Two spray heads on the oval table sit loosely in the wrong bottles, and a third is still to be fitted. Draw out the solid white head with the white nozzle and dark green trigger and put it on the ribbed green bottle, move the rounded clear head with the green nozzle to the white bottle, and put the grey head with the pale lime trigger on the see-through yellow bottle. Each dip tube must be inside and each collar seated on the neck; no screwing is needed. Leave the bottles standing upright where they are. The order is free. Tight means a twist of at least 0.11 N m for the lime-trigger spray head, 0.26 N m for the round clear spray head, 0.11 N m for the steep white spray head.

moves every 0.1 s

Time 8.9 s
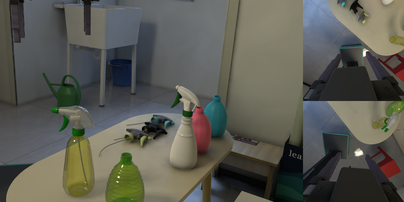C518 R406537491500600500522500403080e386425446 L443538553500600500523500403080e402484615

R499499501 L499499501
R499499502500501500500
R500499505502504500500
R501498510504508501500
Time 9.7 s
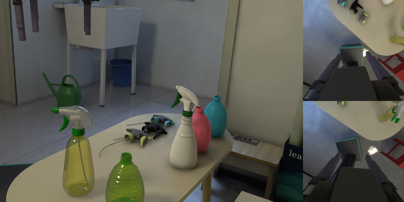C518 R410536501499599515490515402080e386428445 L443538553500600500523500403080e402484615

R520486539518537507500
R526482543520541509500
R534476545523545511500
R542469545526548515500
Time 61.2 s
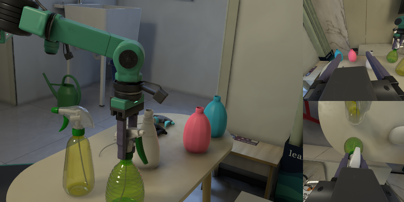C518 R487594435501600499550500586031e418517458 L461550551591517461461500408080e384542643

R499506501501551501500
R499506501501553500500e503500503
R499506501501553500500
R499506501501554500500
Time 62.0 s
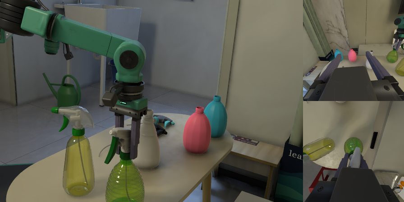C518 R487594435500600500586500448031e419517459 L461550551591517461461500408080e384541643

R499506501500553500500e502498502
R500506500501554499500
R500506500500554499500
R500506500500553500500
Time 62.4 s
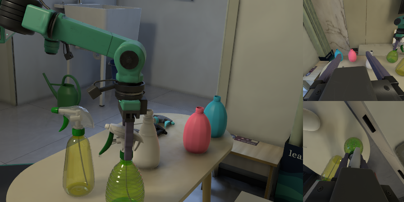C518 R487595435500600500512500401031e419516459 L461550551591517461461500408080e384541643

R499506500500553499500
R499506500500553499500
R499506500500553500500e502499502
R500506500500554500500
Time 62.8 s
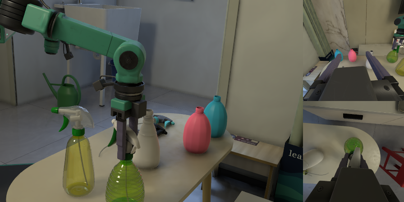C518 R487595435500600500437500422031e419516459 L461550551591517461461500408080e384541643

R499506500500554500500
R499506500499553500500
R499506500499553500500
R499506500500553500500
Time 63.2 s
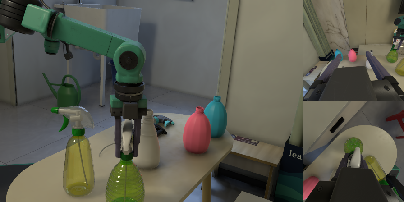C518 R487595435500600500400500491031e419516459 L461550551591517461461500408080e384541643

R499506500500554500500e503499502
R499505500500554500500
R499505500500553501500
R498505500500553501500
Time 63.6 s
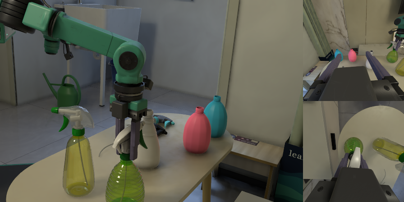C518 R487595435500600500424500566031e420515460 L462550551591517461461500408080e384541643

R498506501499553500500
R498506501500550500500
R498505500500531501500
R499505500500511501500
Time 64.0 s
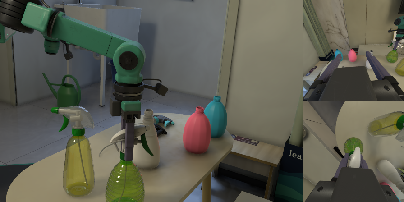C518 R487595435500600500472500596031e419515459 L462550551591517461461500408080e384541643

hold
hold
R498500500
R498495500500497500500e500494497
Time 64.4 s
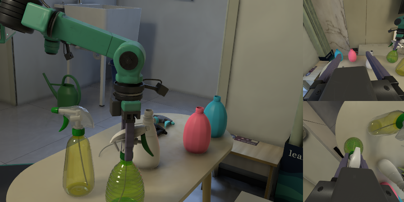C518 R487595435500600500472500596031e419515459 L462550551591517461461500408080e384542643

R498494500500478500500
R498495501500458500500
R498498501500450500500
R499499501500448500500
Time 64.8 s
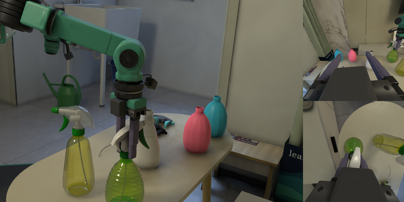C518 R487594435500600500421500562031e418514458 L462550551591517461461500408080e383541643

R499499500500447500500
R499499500500447500500
R499498501500448500500e501500502
R499499501500448500500
